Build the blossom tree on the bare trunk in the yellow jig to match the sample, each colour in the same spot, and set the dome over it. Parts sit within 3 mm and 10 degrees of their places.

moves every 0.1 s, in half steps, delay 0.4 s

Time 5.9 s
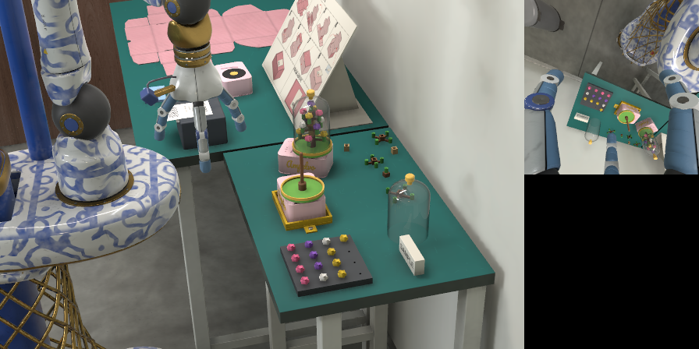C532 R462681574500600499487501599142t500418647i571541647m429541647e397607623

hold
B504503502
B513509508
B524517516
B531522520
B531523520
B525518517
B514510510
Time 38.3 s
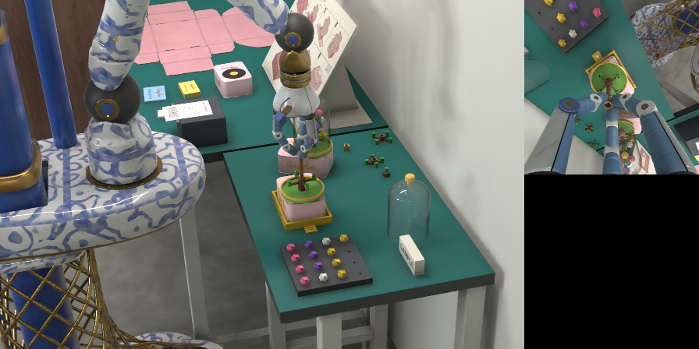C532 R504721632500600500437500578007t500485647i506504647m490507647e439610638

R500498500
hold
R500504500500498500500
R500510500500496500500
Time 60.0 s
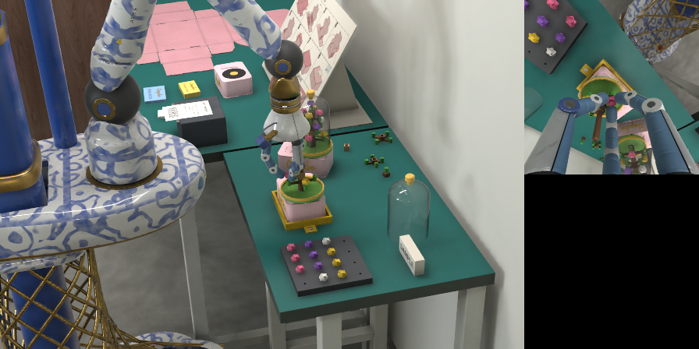C532 R499734631500600500454500589013t500486646i512507646m487507646e443612635

Rt500497500i502502500m498501500
Ri502502500m498501500
Rt500498500i502501500m498501500
Rt500498500i502501500
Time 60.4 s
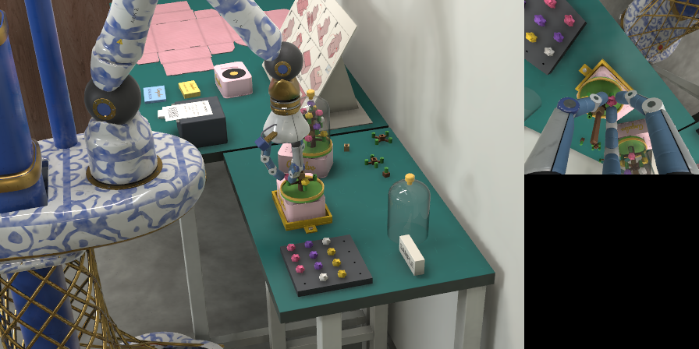C532 R499735631500600500454500589015t500484646i514508647m486508646e444612635

hold
hold
hold
R500482500
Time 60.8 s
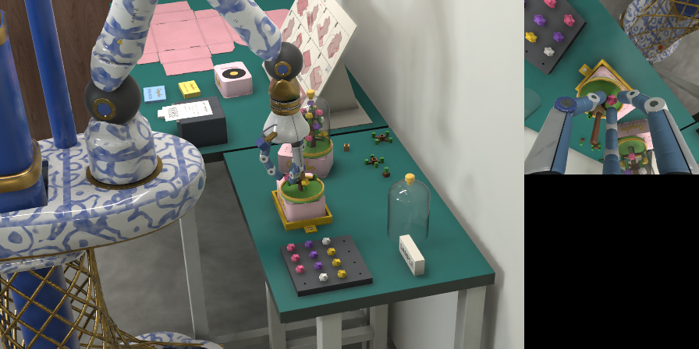C532 R499735631500600500454500589020t500482646i516509647m484509646e444612635

R500462500
R499440498
R503430496
R507440486501502502500
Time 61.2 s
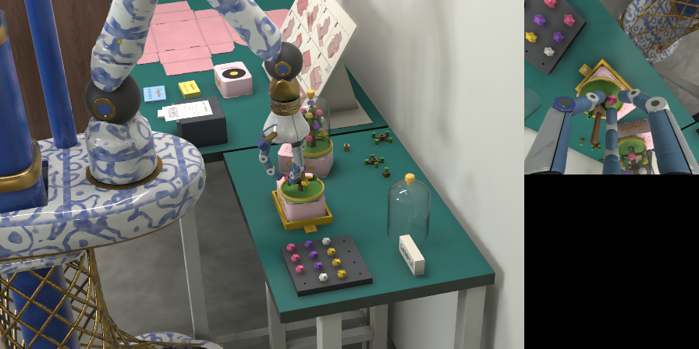C532 R499734631500600500454500589023t500481646i517510647m484509647e444612635

R510462475501504502500
R519488456500506500500
R528510436500508500500
R533530420500510500500
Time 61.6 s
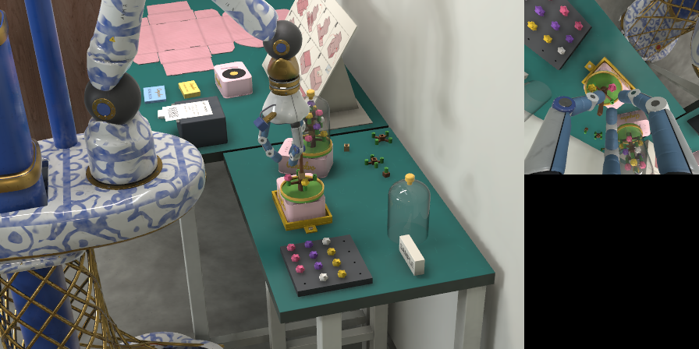C532 R499722631501600500454500589023t500481646i517510647m484509647e436610637

R536540412500510500500
R537544410500512500500
R539544409497512499500
R538546407497512499500
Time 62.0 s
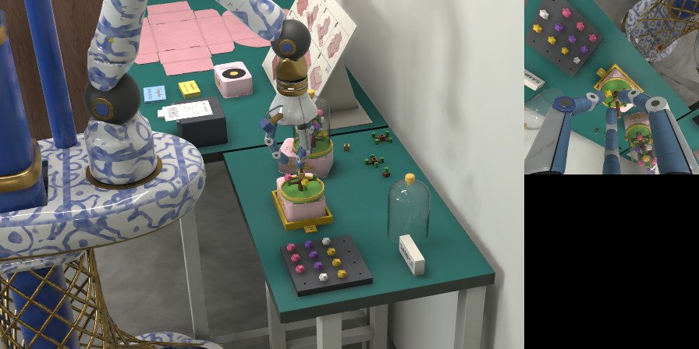C532 R503721620500600500459500591023t500481646i517510647m484509647e437610634

R536546408499512498500
R536544408499512498500
R537544410499512498500
R534542422497512499500e547548463
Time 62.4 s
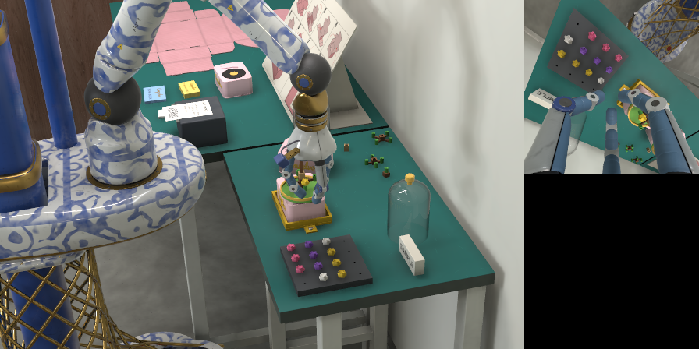C532 R511730601499600500466499594023t500481646i517510647m483509647e450616626

R528540434497510499500e538544469
R519532456e525532477
R509526478498502496500e514520487
R506516493
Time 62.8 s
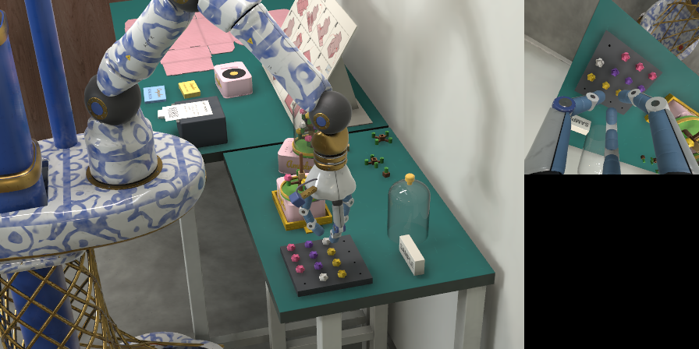C532 R518739582499600501475499597023t500481646i517510647m483509647e461626615

hold
R501502497
hold
hold
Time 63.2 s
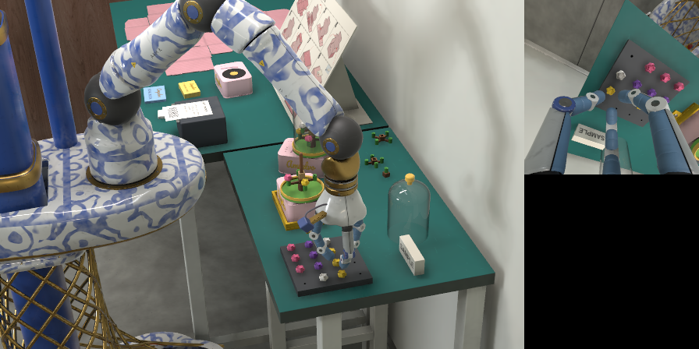C532 R521746574500600500478500598023t500480646i517510647m484509647e467634610

hold
R499512503
R500526504
R502534504
R501532502
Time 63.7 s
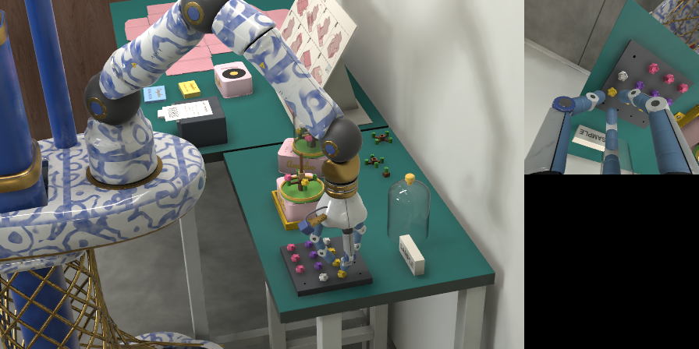C532 R522746573500600500478500598023t500480646i517510647m483509647e467634609

R500522500
R500512500
R500504500
hold
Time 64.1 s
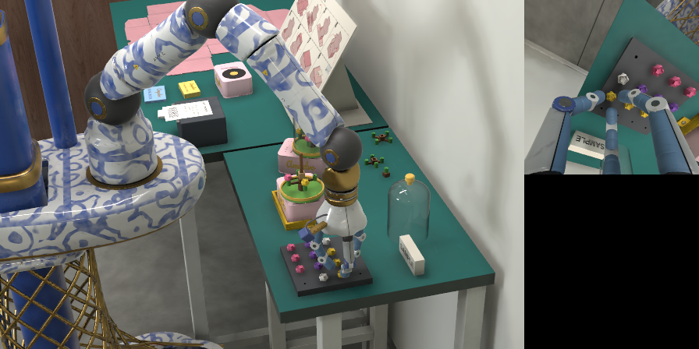C532 R522751574500600500478500598023t500480646i517510647m483509647e469636609

Rt500502500i497498500m502499500
Rt500505500i495497500m504498500
hold
Rt500505500i495497500m504497500
Rt500505500i495497500m504497500
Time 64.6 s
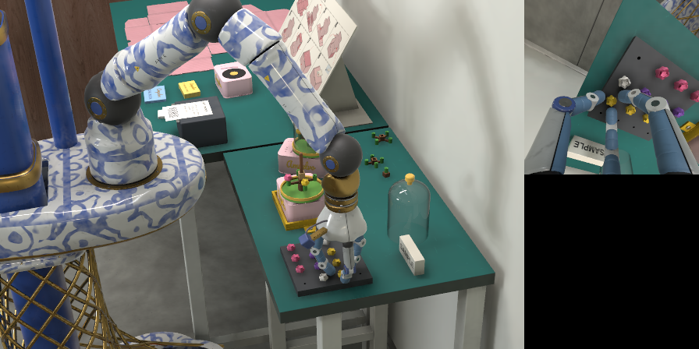C532 R522754574500600500478500598023t500481646i517510647m484509647e470638608

Rt500501500i497499499m502499499
Rt500503498i495497497m505498497
hold
hold
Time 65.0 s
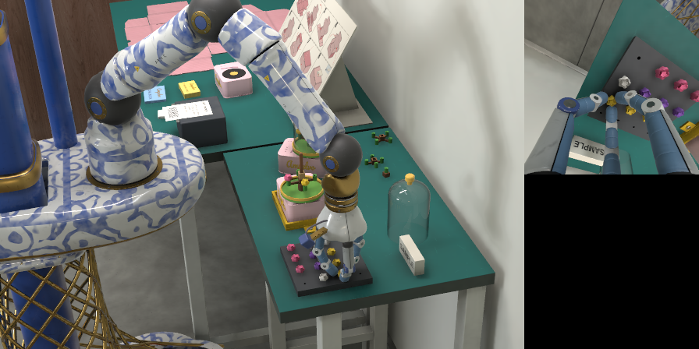C532 R522754574500600500478500598014t500485647i513507647m487508647e470638608

Rm504498498
hold
R500496500
R499482503500502500500
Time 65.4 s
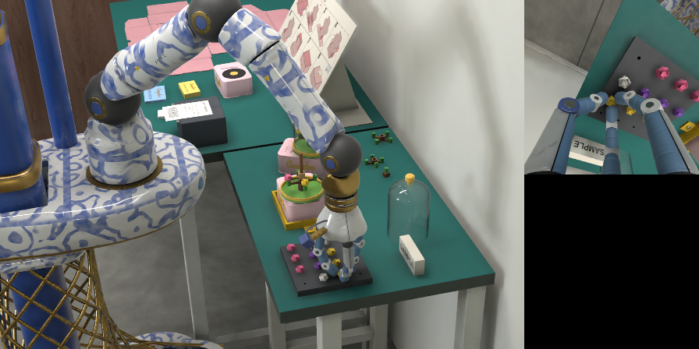C532 R522754574500600500478500598012t500486646i512507647m487507646e470638608

R496464506500504500500
R494456520501512502500
R490456536501520502500
R485458553500528500500
R480458565500536500500
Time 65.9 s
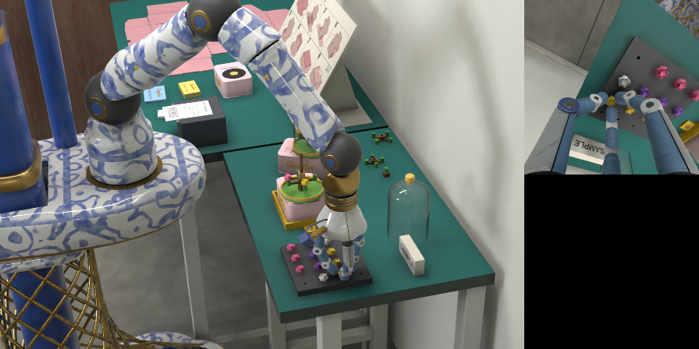C532 R522752574501600500479500598012t500486646i512507647m487507646e470637608

R479456572501540502500
R479456574501540502500
R479456574501538502500
R479456572501538502500
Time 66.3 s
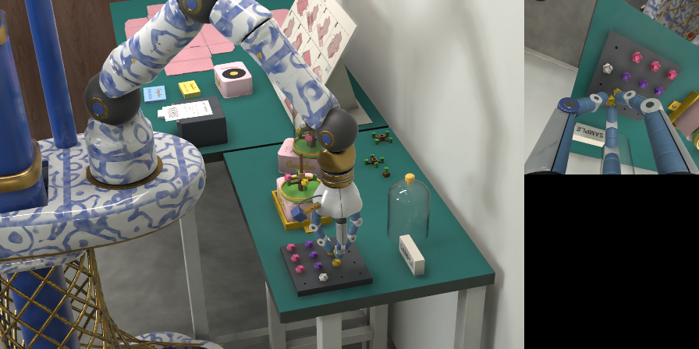C532 R520743581501600500492500600012t500486646i512507647m487507646e465630615

R479456574501540502500
R479456574501540502500m503497499
R479458574501540502500
R479458572501540502500
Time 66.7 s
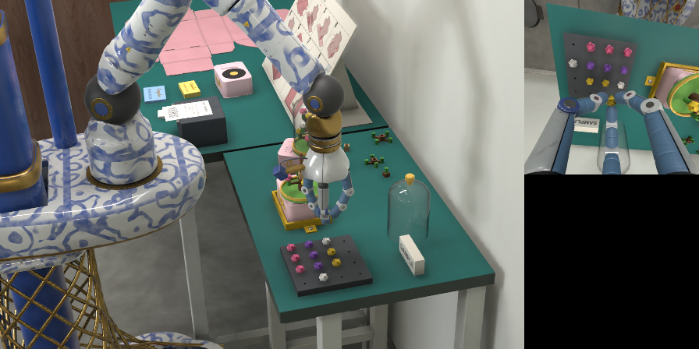C532 R516734597501600500520500598012t500486646i512507647m487507646e458621626

R479456572501538502500
R479456572501538502500
R480464571501538502500
R482474570501538502500
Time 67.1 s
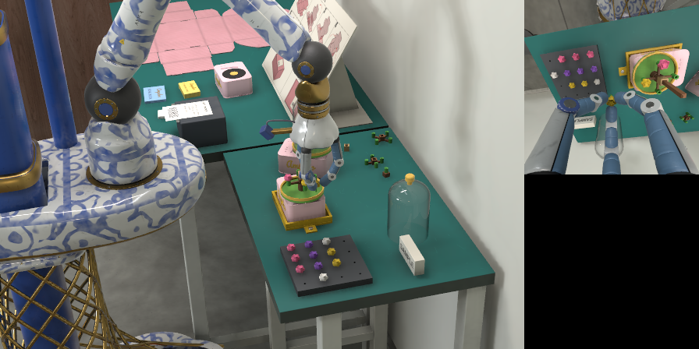C532 R511725612501600499548500588013t500485646i512507647m487507647e449615635

R484498560501534502500
R485522549501528502500
R491550533503518501500
R494564520502510499500
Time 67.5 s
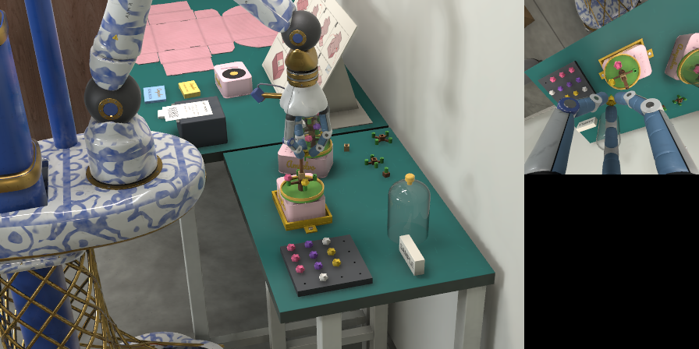C532 R507716629501600499573500569013t500485646i512507647m487507647e438610641

R497558508
R499540503500502500500
R500522500
R500510500i496498498m504498498
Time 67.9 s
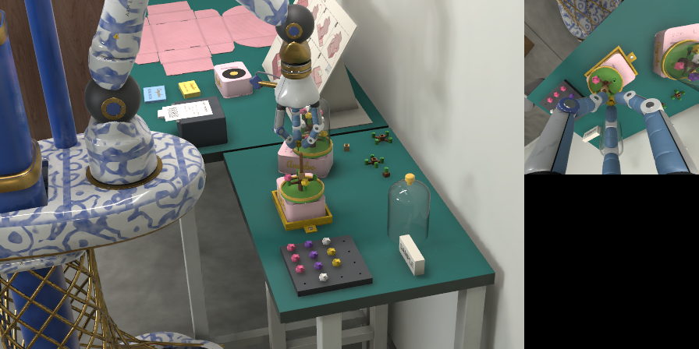C532 R505720638500600500583500555013t500485646i512507647m487507647e439611643

hold
hold
hold
R500502500
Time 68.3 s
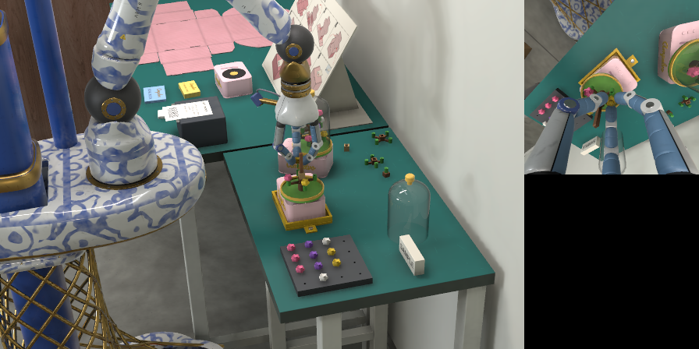C532 R504730639500600500585500553013t500485646i512507647m487507647e445613644

R500506500
R500510500
R501512502
R501512502
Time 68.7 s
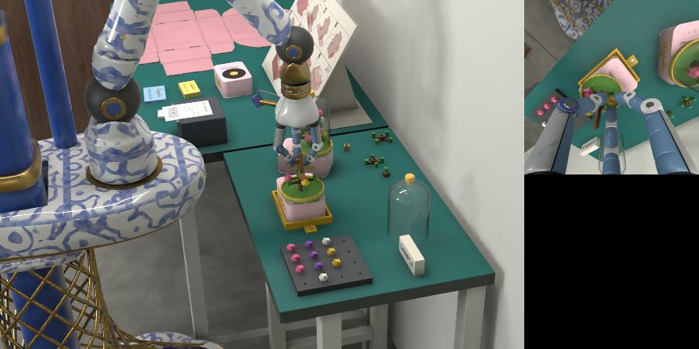C532 R504730639500600500585500553012t500485646i512507647m487507647e445613644

R500512500
R500510500i497497498
R500508500t500501499i499499499m502499499
Rt500499500i500501500m499500500
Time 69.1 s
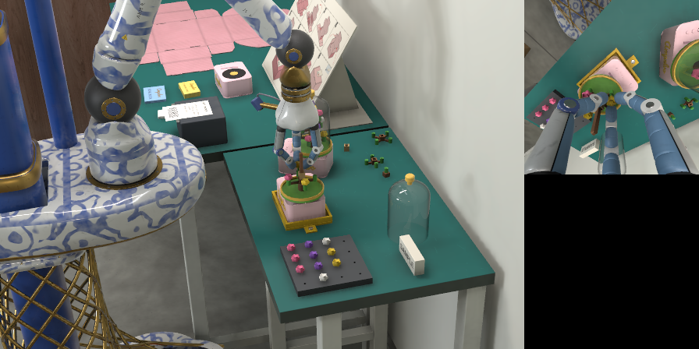C532 R504732640500600500585500553012t500485646i512507647m487507647e446613644

Ri501501500
Rt500498500i501501500m498501500
Rt500498500i502501500m498501500
Rt500496500i503502500m497502500
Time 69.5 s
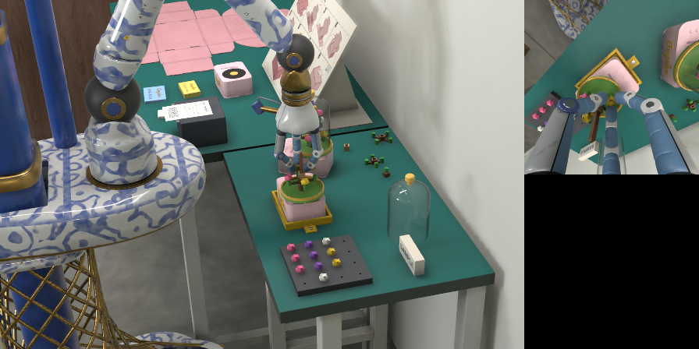C532 R505735640500600500585500553014t500485646i513507647m487507647e448614644

Rt500498500i504502500
hold
hold
hold
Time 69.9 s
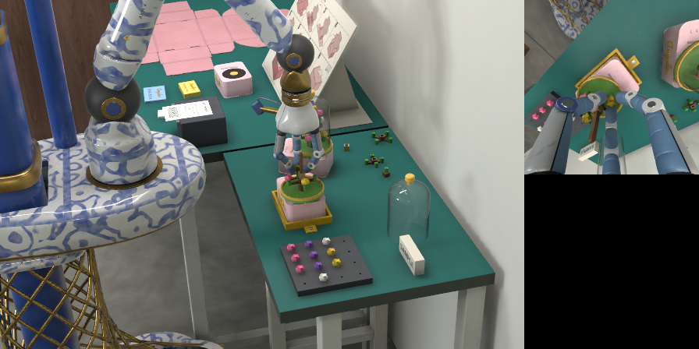C532 R504735640500600500585500553017t500483646i514508647m485508647e448614644

hold
R500482500
R502462499
R501442497
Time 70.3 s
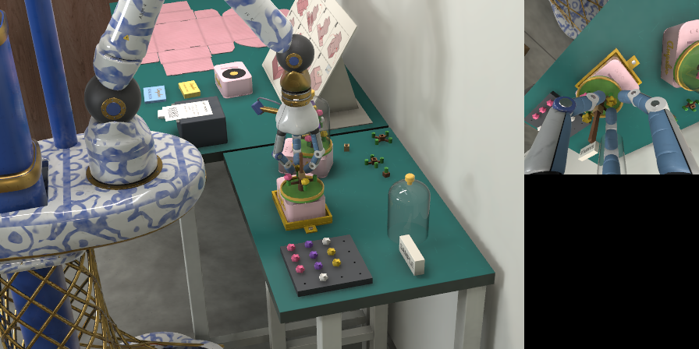C532 R504735640500600500585500553023t500481647i517510647m483509647e448614644

R499432494500502500500
R498440481500506500500
R500458467500510500500
R500478443501516502500
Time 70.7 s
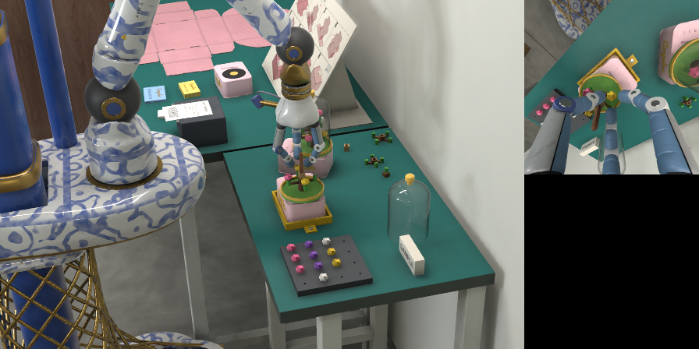C532 R505729639500600500585500553023t500481647i517510647m483509647e445613644

R499494423501522502500
R499516412500524500500
R498534410498526501500
R498544410498526501500
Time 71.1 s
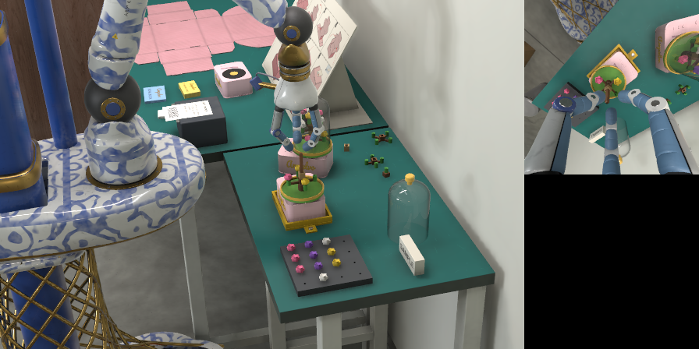C532 R504718632500600500588500547023t500481647i517510647m483509647e437610641

R499548408498526501500
R498550406499528498500e552524478
R498552406499528498500
R499550408497526499500
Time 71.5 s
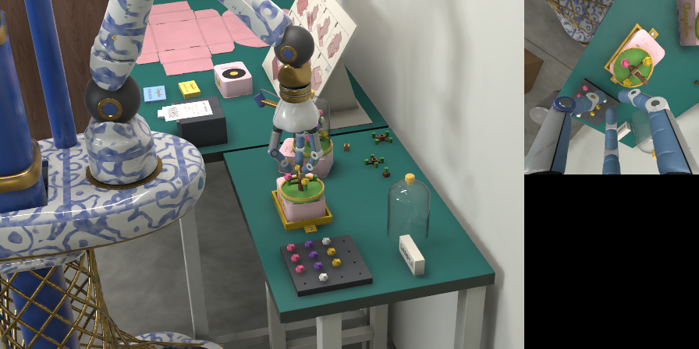C532 R504723616500600500595500532023t500481647i517510647m483509647e441611638

R497550409497526499500
R498548419499524498500
R499542432499520498500
R499534456497512499500
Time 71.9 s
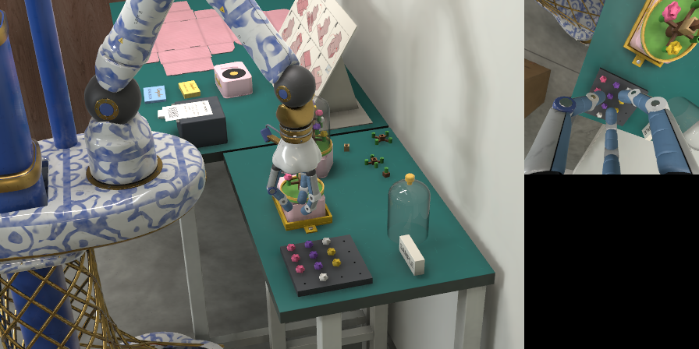C532 R503733596500600501599500513023t500481647i517510647m483509647e452616633

R499526478498506501500
R499516494
R501508497
R500502500499500498500
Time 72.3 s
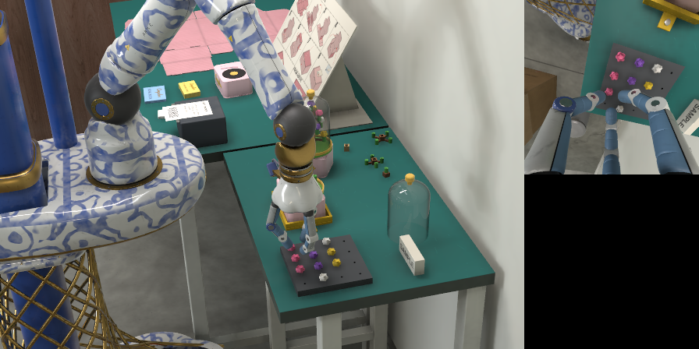C532 R502743580500600500600500497023t500481647i517510647m483509647e461624624

hold
hold
hold
R501514502
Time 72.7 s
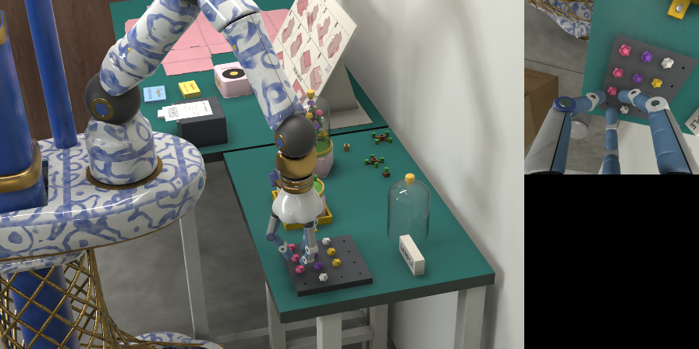C532 R502746579499600500600501496023t500481647i517510647m483509647e464626622

R503528501
R503534501
R500532500
R498522501
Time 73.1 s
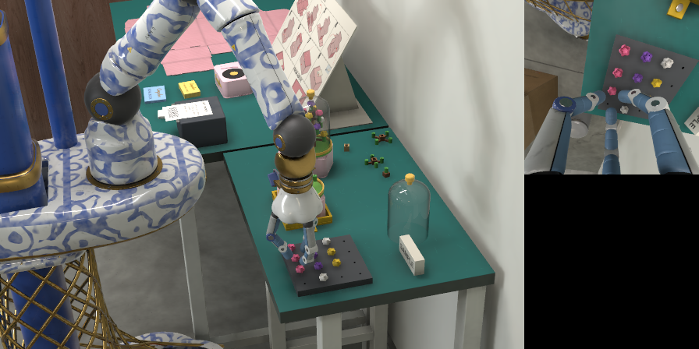C532 R502746579500600500600500496023t500481647i517510647m483509647e464626622

R498512501
R500504500
hold
hold
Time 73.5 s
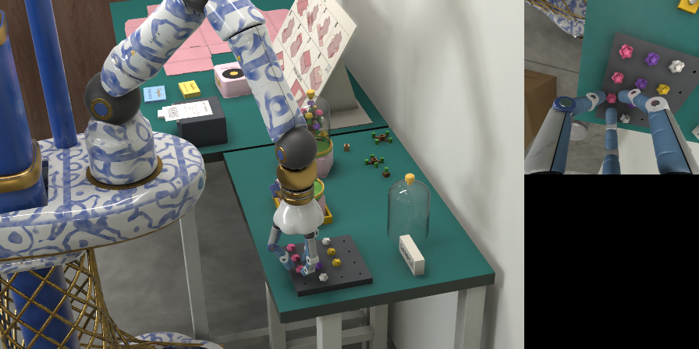C532 R502753579500600500600500496023t500481647i517510647m483509647e467629620

Rt500503500i497498500m504498500
Rt500505500i495497500m506497500
hold
Rt500505500i495497499m506497499
Rt500501500i498499499m502499499
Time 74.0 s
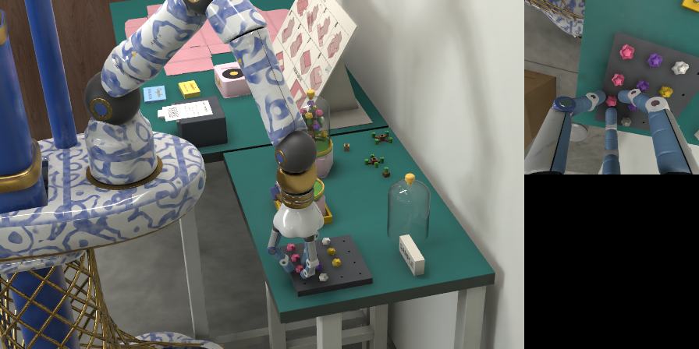C532 R502754579500600500600500496023t500481647i517510647m483509647e467630619

Rt500503498i494497497m506497497
hold
Rm505497497
Ri495497498
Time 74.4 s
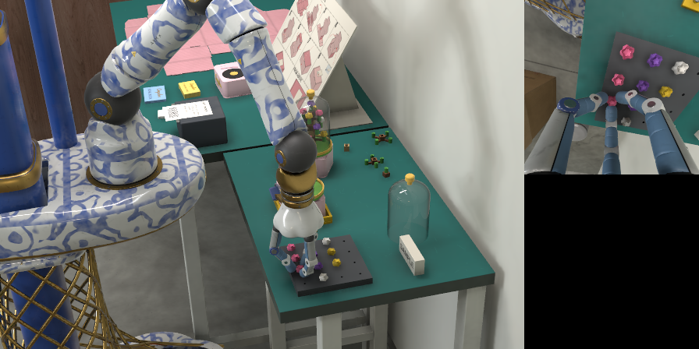C532 R502754579500600500600500496013t500486647i513507647m488507648e467630619

hold
Rm504498498
R500496500
R501482502
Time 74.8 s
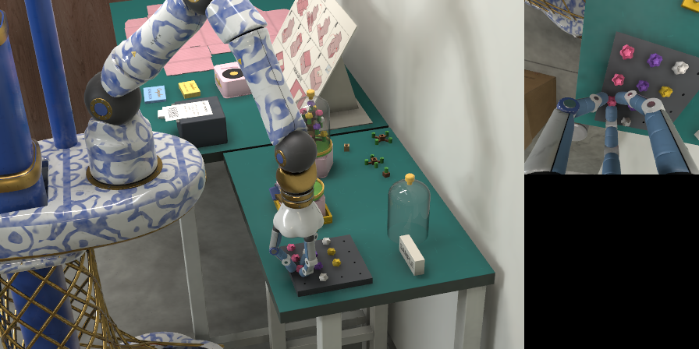C532 R502754579500600500600500496012t500486646i513507647m488507647e467630619

R501464506500496500500
R502458519500490500500
R506460531500482500500
R508462545501472502500
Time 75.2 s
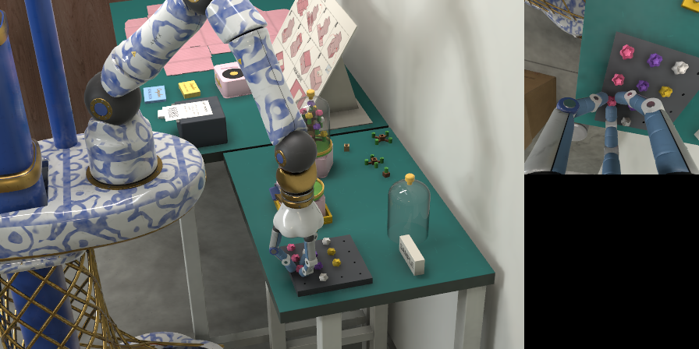C532 R502754579500600500600500496012t500485646i513507647m488506647e467630619

R508462556501464502500
R510462559500462500500
R510462559500462500500
R511462561500460500500
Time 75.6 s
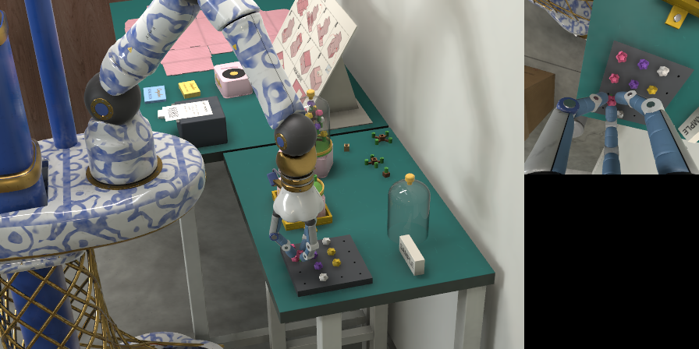C532 R503746582500600500600500503012t500485646i513507647m488506647e463625623

R509462562503460501500
R509462562503460501500
R511462561500462500500
R511462561500462500500
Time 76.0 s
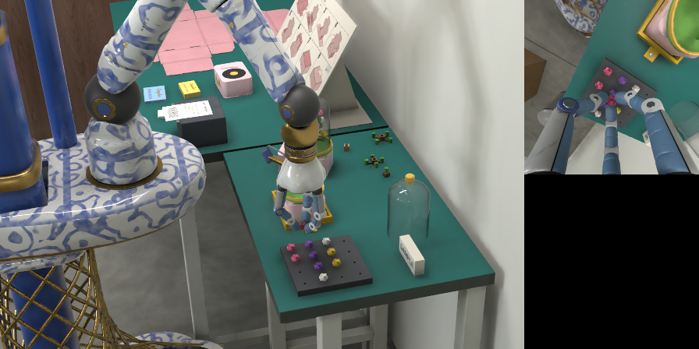C532 R505738594500600499596500529012t500485646i513507647m488506647e457620629

R511462561501460502500
R511462561501460502500
R511462561500462500500
R509466562502462499500i496496498
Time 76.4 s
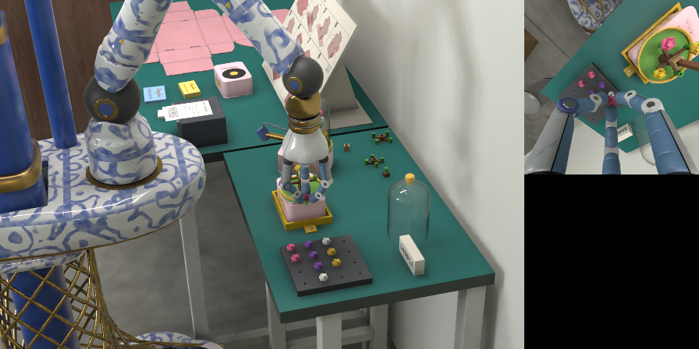C532 R508729609501600499582500558012t500485646i513507647m488506647e449615635

R508476560503462501500
R509492553503466501500
R509510542500472500500
R506532531500480500500
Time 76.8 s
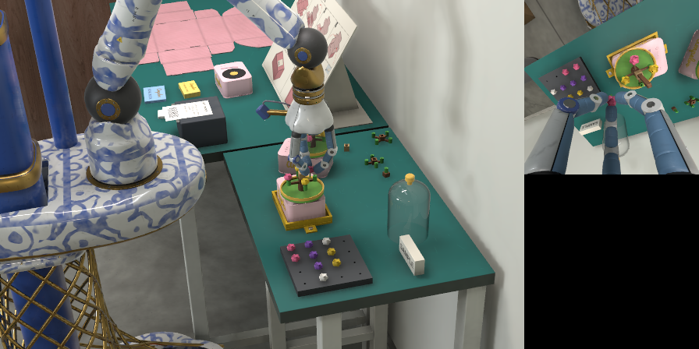C532 R510721622500600499562501579012t500485646i513507647m488506647e444613638

R502548519500488500500
R502546508502494499500
R501536502
R500522500m503498499
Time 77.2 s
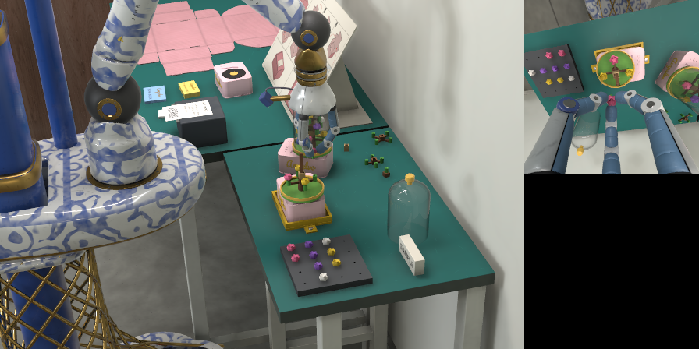C532 R512720631500600500544500590012t500485646i513507647m488506647e445613640

hold
hold
hold
R500502500
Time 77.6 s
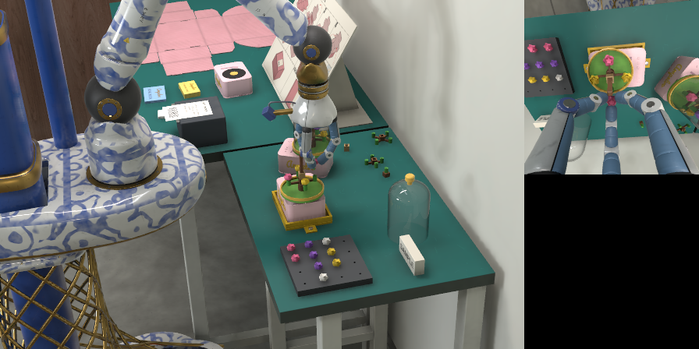C532 R513729634500600500538500592012t500485646i513507647m488506647e450615640

R500508500
R500512500
R500512500
R498510501
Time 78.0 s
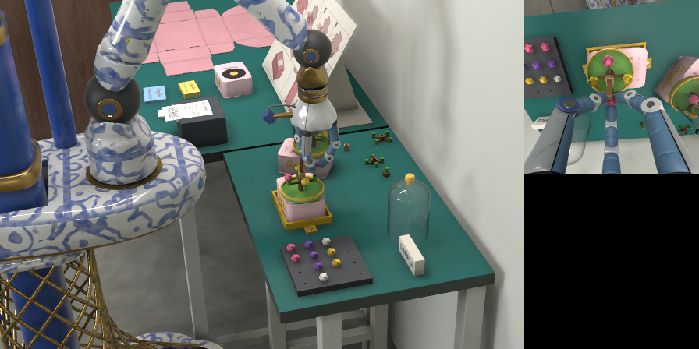C532 R513730634500600500539500592012t500485646i513507647m488506647e450615640

R498510501
R499512498
R499510498t500502499i497498498m501499499
Rt500501500i499500500m501500500
